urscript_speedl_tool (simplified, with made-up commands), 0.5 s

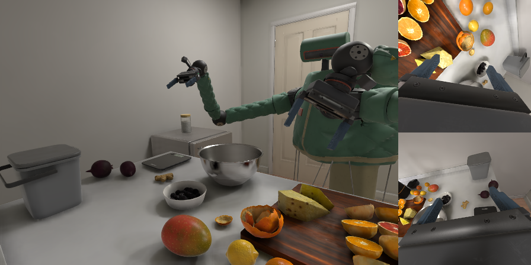R -101 -15 1099, -52 42 -75, -82 2 58, 110. L 272 126 538, -53 84 -16, -85 -50 16, 110. Camera 1283, -1 20 98, 100 5 0

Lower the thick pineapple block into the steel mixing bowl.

right: speedl(in_tool([0.000, 0.000, 0.000, 0.00, 0.00, 0.00]), a=5)
right: rq_move(0)
left: speedl(in_tool([-0.060, -0.037, 0.130, 0.64, -0.10, -0.95]), a=5)
left: rq_move(0)
